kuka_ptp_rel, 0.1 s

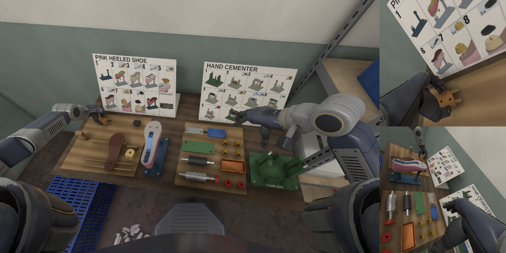R joints 83 57 -76 130 72 -84 -2, 362 -203 251, 0 0 -100, 76 64 0, 96, tips 15 -12 123, 21 106 124, 4 106 125, -13 107 122, -28 104 102. L joints 63 68 -105 53 75 -28 7, 581 473 31, 0 0 -100, -99 -15 0, 38, tips 15 -20 124, 23 -73 126, 6 -73 125, -10 -40 66, -21 -39 60. Torso joints 649. Base. Head 0 57. Camera 103 1 697, 54 0 -84, 0 -100 0

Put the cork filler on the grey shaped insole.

L: GRIP(29.4)
L: SET_thumb({thumb_x 0.0, thumb_y -1.3, thumb_z 0.0})
L: SET_index({index_x 0.0, index_y 2.4, index_z 0.0})
L: SET_middle({middle_x 0.0, middle_y 1.9, middle_z 0.0})
